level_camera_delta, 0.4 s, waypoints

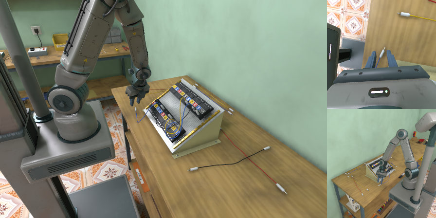R -143 515 847, -24 93 29, 77 0 64, 31. Base. Camera 564, 1 55 84, 100 -1 0

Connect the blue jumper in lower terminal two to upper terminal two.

R501536499499501500500 B500500500
